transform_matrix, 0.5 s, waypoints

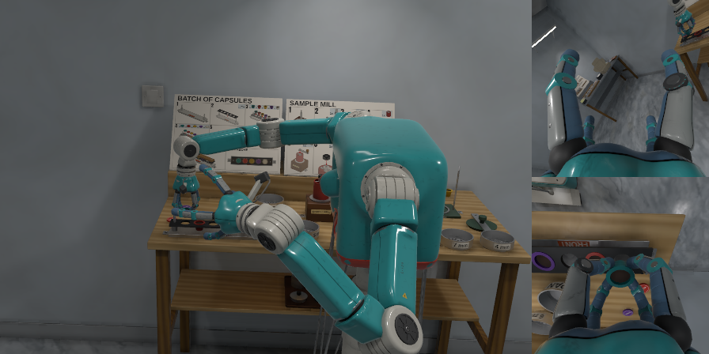R 578 -304 84, 0 1 -100, 75 -66 -1, 27, tips 0 -20 123, 21 0 123, 0 20 123, -21 0 123. L 416 377 385, 72 -69 -7, -69 -72 2, 126, tips 0 73 123, 73 0 123, 0 -73 123, -73 0 123. Base. Camera 251 1540 844, 4 -95 -32, -100 -5 4
right matrix: 0.662 0.749 0.003 0.578 0.749 -0.662 0.013 -0.304 0.012 -0.006 -1.000 0.084; gripper: 0.027; thumb: 0.000 -0.020 0.123; index: 0.021 0.000 0.123; middle: 0.000 0.020 0.123; ring: -0.021 0.000 0.123
left matrix: 0.070 -0.693 0.718 0.416 -0.034 -0.721 -0.692 0.377 0.997 0.024 -0.074 0.385; gripper: 0.126; thumb: 0.000 0.073 0.123; index: 0.073 0.000 0.123; middle: 0.000 -0.073 0.123; ring: -0.073 0.000 0.123
base: 0.000 0.000 0.000

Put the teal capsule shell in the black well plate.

right matrix: 0.662 0.750 0.013 0.580 0.750 -0.661 -0.033 -0.307 -0.016 0.031 -0.999 0.057; gripper: 0.025; thumb: 0.000 -0.019 0.123; index: 0.020 0.000 0.123; middle: 0.000 0.019 0.123
left matrix: 0.069 -0.693 0.718 0.416 -0.034 -0.721 -0.692 0.377 0.997 0.023 -0.073 0.385
